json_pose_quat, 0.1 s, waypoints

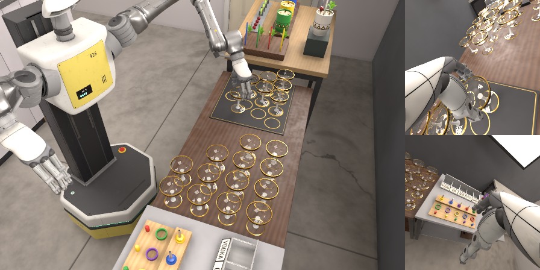R 495 -416 402, 0 0 -100, 100 0 0, 104, tips 9 -10 133, 25 112 135, 7 113 135, -11 113 131. L 570 448 130, 1 -1 -100, -89 46 -1, 79, tips 11 -3 134, 26 -98 136, 7 -99 135, -11 -47 60. Base. Camera 1093 -597 1043, -40 57 -72, 82 57 0
{"right": {"position": [0.495, -0.416, 0.402], "rotation": [0.000, 0.707, 0.708, 0.001], "gripper": 0.104, "thumb": [0.009, -0.010, 0.133], "index": [0.025, 0.112, 0.135], "middle": [0.007, 0.113, 0.135], "ring": [-0.011, 0.113, 0.131]}, "left": {"position": [0.570, 0.448, 0.130], "rotation": [0.000, 0.522, -0.853, 0.006], "gripper": 0.079, "thumb": [0.011, -0.003, 0.134], "index": [0.026, -0.098, 0.136], "middle": [0.007, -0.099, 0.135], "ring": [-0.011, -0.047, 0.060]}, "base": [0.000, 0.000, 0.000]}

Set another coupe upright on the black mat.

{"right": {"rotation": [0.000, 0.707, 0.707, -0.001]}, "left": {"position": [0.569, 0.515, 0.124], "rotation": [0.000, 0.521, -0.853, -0.002], "gripper": 0.064, "thumb": [0.010, -0.016, 0.134], "index": [0.025, -0.092, 0.136], "middle": [0.007, -0.093, 0.135], "ring": [-0.011, -0.046, 0.061]}}
